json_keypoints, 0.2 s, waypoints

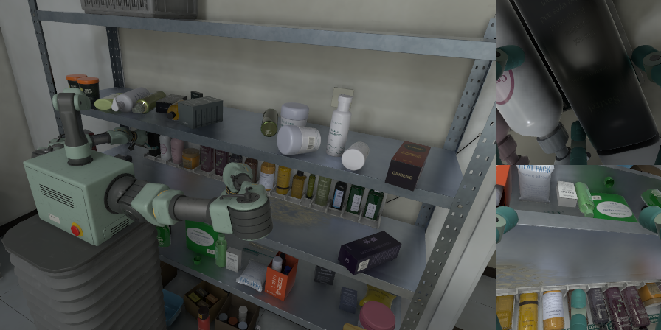R 329 -356 1097, 29 25 -92, 22 92 32, 118, tips 0 -67 147, 58 33 147, -58 34 147. L 765 418 1101, 94 -5 -33, 4 100 -3, 106, tips 0 61 147, 53 -30 146, -53 -30 146. Base. Camera -487 -804 1766, 81 39 -44, 45 -89 5
{"right": {"points": [294.4, -385.6, 1208.3, 314.4, -419.5, 1075.5, 344.4, -291.8, 1119.5], "thumb": [0.0, -67.1, 146.6], "index": [58.2, 33.4, 146.6], "middle": [-58.2, 33.9, 146.6]}, "left": {"points": [652.4, 424.4, 1140.5, 768.1, 481.2, 1098.7, 762.8, 355.5, 1102.7], "thumb": [0.0, 61.1, 146.6], "index": [52.9, -30.4, 146.4], "middle": [-52.7, -30.2, 146.4]}, "base": [0.0, 0.0, 0.000]}

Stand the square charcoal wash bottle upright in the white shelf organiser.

{"right": {"points": [294.4, -384.5, 1208.5, 314.3, -418.7, 1075.8, 344.8, -291.2, 1119.5], "thumb": [0.0, -67.4, 146.6], "index": [58.7, 33.7, 146.3], "middle": [-58.9, 34.2, 146.1]}, "left": {"points": [614.7, 420.5, 1146.5, 730.3, 477.4, 1105.0, 724.9, 352.1, 1107.7], "thumb": [0.0, 61.2, 146.8], "index": [53.1, -31.0, 146.6], "middle": [-52.3, -30.2, 146.4]}, "base": [-0.6, 0.0, 0.000]}
